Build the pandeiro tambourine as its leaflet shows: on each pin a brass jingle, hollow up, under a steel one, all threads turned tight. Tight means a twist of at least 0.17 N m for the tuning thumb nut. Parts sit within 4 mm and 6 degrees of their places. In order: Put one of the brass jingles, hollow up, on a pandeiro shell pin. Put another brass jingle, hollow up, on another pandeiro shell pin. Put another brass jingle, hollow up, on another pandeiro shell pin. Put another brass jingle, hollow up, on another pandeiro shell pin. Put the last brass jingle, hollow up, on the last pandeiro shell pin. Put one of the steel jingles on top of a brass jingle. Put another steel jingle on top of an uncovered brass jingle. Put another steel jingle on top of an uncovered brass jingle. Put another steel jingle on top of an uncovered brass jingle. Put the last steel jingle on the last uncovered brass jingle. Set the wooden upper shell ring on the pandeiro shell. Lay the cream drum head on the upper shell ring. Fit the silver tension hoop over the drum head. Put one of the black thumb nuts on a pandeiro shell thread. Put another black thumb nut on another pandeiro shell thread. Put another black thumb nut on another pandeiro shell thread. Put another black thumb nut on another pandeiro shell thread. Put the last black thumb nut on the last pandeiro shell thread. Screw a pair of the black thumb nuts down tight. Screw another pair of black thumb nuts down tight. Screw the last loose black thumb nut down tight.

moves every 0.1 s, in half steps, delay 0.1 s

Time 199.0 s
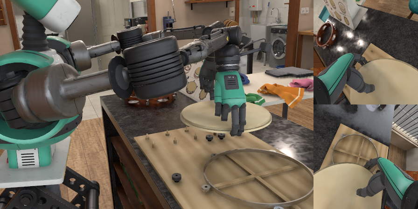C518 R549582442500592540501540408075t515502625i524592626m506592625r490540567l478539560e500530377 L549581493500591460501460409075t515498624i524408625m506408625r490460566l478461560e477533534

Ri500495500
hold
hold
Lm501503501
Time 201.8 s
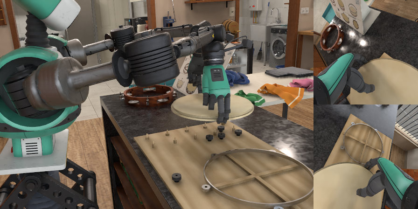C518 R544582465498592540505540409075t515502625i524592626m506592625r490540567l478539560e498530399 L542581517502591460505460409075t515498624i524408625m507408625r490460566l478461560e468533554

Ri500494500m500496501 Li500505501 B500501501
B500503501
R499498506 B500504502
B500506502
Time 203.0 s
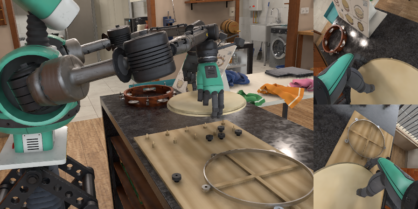C518 R541582476497592540507540409075t515502625i523592625m506592625r490540567l478539560e497530408 L538581528503591460507460409075t515498624i524408625m506408625r490460566l479461560e464533563

B499509503
B499508503
Ri500494500 Lm500503500 B499507503
Li500506500 B500505502
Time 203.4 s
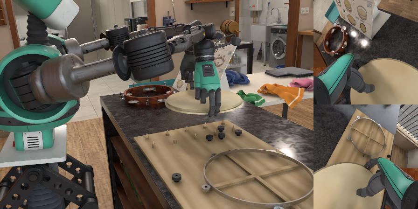C518 R540582481496592540508540409076t515502625i524592625m506592625r490540567l478539560e496530413 L536581533503591460508459409075t515498624i524408626m507408626r490460566l478461560e461533567

Rm500496500 Lm500503499 B500504501
hold
hold
Rm500496501 B500501501
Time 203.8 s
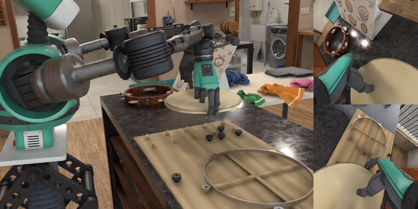C518 R539582483496592540508540409075t515502625i524592625m506592625r490540567l478539560e496530415 L535581535503591460509459409075t515498624i524409625m507408625r490460566l478461560e460533569

Lm499503500 B500503501
B500504501
Li499505500 B499506502
Ri499494501 B499507503
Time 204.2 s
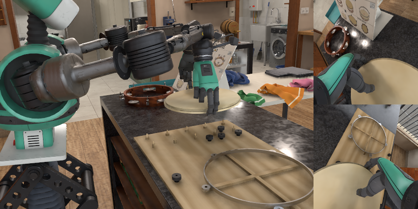C518 R539582485496591540508540409075t515502625i524592625m506592626r490540567l478539560e496530416 L535581536503591460509460409075t515498624i524409625m506408625r490460566l478461560e460533570

Rm500495500 B499508503
B499509503
B499510504
B500510504
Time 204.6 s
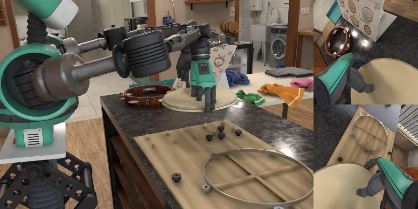C518 R537582489496591540509540409075t515502625i523592626m506592626r490540567l478539560e495530420 L533581541504591460510460409075t515498624i523408625m506408625r490460566l479461560e458533574

Li500505501m501503500 B500510504
Rm500496499 B499510504
B499510504
Ri500495500 Li500506501 B499509503
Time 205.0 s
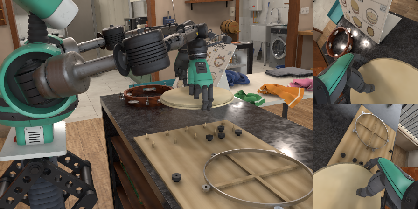C518 R536582495495592540510540409075t515502625i523591626m506591625r490540567l478539560e494530425 L531581547504591460511460409076t515498624i524408625m507408625r490460566l478461560e455533579

B499508503
B499507502
B500505502
B500503501
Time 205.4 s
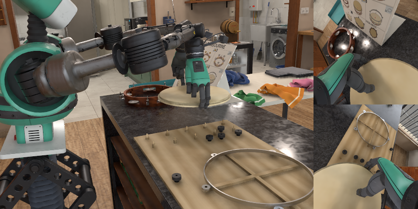C518 R534582499495592540511540409075t515502625i524591625m506591625r490540567l478539560e493530429 L529581551505591460511459409076t515498624i524408626m507408625r490460566l478461560e453533582

Li499507500m499503500 B500502501
Ri500496501
Lm499504500 B500502501
B500503501
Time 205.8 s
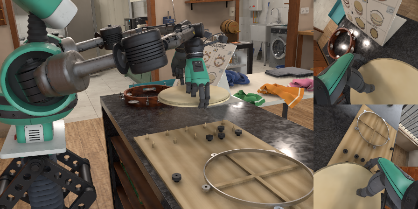C518 R534582500495592540511540409075t515502625i524592626m506592625r490540567l478539560e493530431 L529581552505591460512460409075t515498624i524408625m506408625r490460566l478461560e452533583

Rm499497501 B500504501
B499506502
B499508503
Ri499494500m500496500 Lm501503500 B499508503
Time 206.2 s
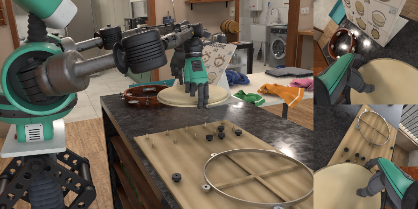C518 R533582503495591540512540409076t515502625i524593626m506593626r490540567l478539560e493530433 L528581554505591460512460409075t515498624i524409625m506409625r490460566l478461560e451533585

B499509503
Rm500495500 Li500505500 B499510504
B500510504
Rm501495500 Lm500502501 B500510504
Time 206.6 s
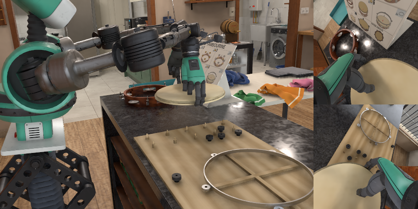C518 R532582508494592540513540409075t515502625i523592625m506592626r490540567l478539560e492530437 L525581560505591460513460410075t515498624i524409625m507409625r490460566l479461560e449533590

Li499505501 B499510504
Rm501496499 B499509503
Rm500496499 B499509503
Ri500495500 Lm500504500 B499508503
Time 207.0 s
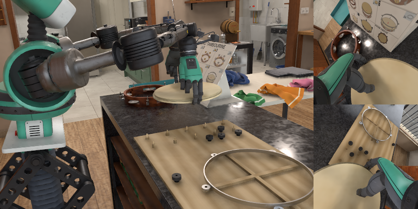C518 R530582514494592540514540409075t515502625i523592625m507592625r490540567l478539560e491530442 L523581565506591460514459410076t515498624i524408625m507407626r490460566l479461560e446533594

B499507502
Lm500504499 B500505502
B500503502
Ri500495501 Li500507500 B500502501
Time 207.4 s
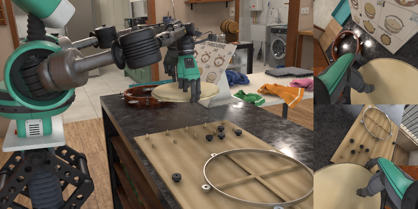C518 R529582517494592540514540410075t515502625i524591625m506591625r490540567l478539560e490530446 L521581568506591460515459410076t515498624i523408626m506408625r490460566l478461560e444533597

hold
Rm500497501 B500501500
B500503501
B500505502
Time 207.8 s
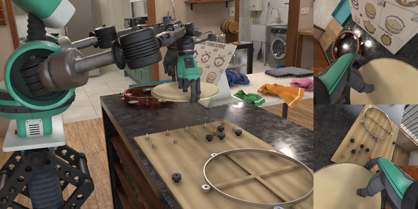C518 R529582518494591540514540410075t515502625i524592625m506592625r490540567l478539560e490530447 L521581569506591460515460410075t515498624i524409625m506408625r490460566l478461560e444533598

Rm500496500 B499506502
B499507503
Lm499503500 B499509503
Li499505501 B499509503
